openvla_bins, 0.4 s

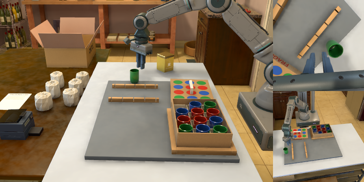R 21 -127 1432, -2 89 46, -68 -35 65, 17. Base. Camera 632, 0 -90 -43

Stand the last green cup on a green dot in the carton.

117 126 147 128 128 128 39 128 128 128
